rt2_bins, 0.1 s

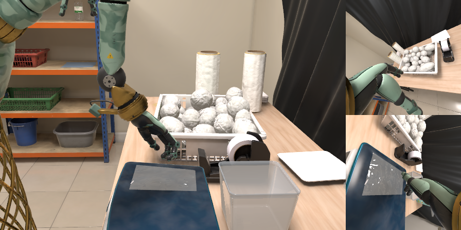R 251 -429 186, -23 -37 -90, 97 -12 -20, 0, tips 54 80 67, 19 68 88, 4 71 94. L 325 -56 485, 0 0 -100, -100 0 0, 81, tips 13 10 103, 18 -89 104, 3 -89 105. Camera -182 -879 502, 70 64 -32, 68 -73 1

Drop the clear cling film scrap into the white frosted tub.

0 137 136 126 134 105 126 255 128 128 128 128 128 128 128 128 128 128 128 128 128 128 128 0 128 128 128 128 128 128 128 128 128
